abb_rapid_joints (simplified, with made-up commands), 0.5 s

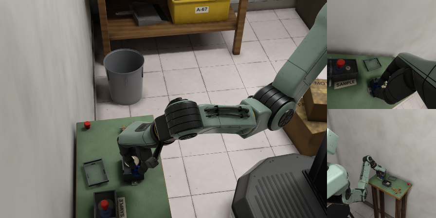R joints -25 38 83 -37 -105 58, 715 172 84, 0 0 -100, 66 -75 0, 0, tips 19 42 148, 22 71 150, 8 53 81, -13 49 72. Torso joints 549. Base. Camera 784 837 932, -15 -70 -69, -98 21 0
MoveAbsJ [-25.0,38.3,83.1,-36.7,-105.5,58.2], v10, fine, tool0;
g_MoveTo 0.5;
Set_thumb [19.5,42.0,148.5];
Set_index [21.6,70.5,149.9];
Set_middle [7.8,52.7,81.1];
Set_ring [-13.4,49.5,72.0];
Set_torso [549.0];
Set_base [0.0,0.0,0.0];

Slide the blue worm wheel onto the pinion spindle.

MoveAbsJ [-20.4,37.0,85.7,-35.4,-104.5,54.1], v100, fine, tool0;
g_MoveTo 0.0;
Set_thumb [20.3,46.9,147.4];
Set_index [22.2,65.5,148.4];
Set_middle [7.7,52.4,81.5];
Set_ring [-13.4,49.5,71.8];
Set_base [-0.2,0.0,0.0];
